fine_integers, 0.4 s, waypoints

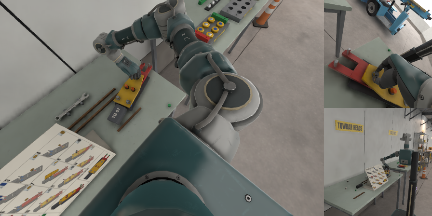R 481 -265 65, -1 -1 -100, -96 -27 2, 3, tips 16 34 124, 15 60 125, 7 45 63, -10 42 56, -22 42 51. Base. Head -49 69. Camera 91 -47 639, 23 -27 -93, -76 -65 0
48099,-26524,6476,24872,-18900,-79,350,1620,3404,12386,1547,6037,12549,688,4471,6322,-999,4220,5594,-2189,4185,5092,0,0,0,-8593,12002

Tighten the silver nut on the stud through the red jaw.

48013,-26564,6484,14357,-27806,-61,0,1640,5004,11886,1826,4267,11895,684,4472,6310,-999,4320,5594,-2120,4093,5163,13,4,3,-8469,12002
